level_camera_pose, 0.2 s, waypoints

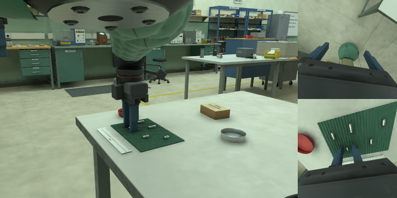R -47 235 609, 0 100 0, 50 0 -87, 28. L -429 51 703, 0 100 0, 66 0 -75, 110. Camera 250, 0 26 97, 100 -1 0
R488559402500600500550500413028 L393513426500600500566500425110

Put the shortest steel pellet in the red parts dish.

R488559402500600500550500414028 L393512426500600500566500425110
